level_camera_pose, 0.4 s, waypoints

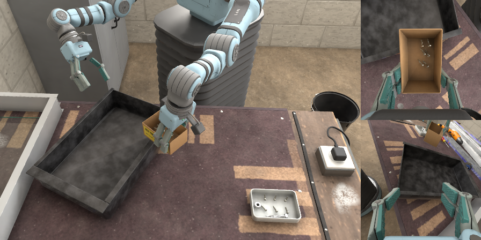R -284 671 806, 50 66 -56, -48 -33 -81, 94. L -24 671 565, -14 98 14, 69 -1 72, 71. Camera 1625, 0 73 68, 100 0 0
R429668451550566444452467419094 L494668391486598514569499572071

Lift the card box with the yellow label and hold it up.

R445669438553538424421490440094 L471669407487598517578500562066
